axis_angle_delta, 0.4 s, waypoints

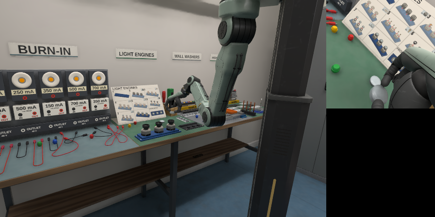R 488 -320 893, 6 8 -100, 98 -17 4, 17, tips 23 31 129, 23 80 131, 8 54 75, -13 52 67. Base. Camera -24 826 1233, 44 -86 -24, -89 -46 2

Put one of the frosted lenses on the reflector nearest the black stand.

position: -3.5 9.1 1.1; rotation: 1.00 -0.08 0.04 4.5; gripper: 0.2; thumb: 0.0 0.6 -0.3; index: 0.1 -0.9 -0.3; middle: 0.0 0.0 0.0; ring: 0.0 -0.1 0.1
base: 0.0 0.0 0.0
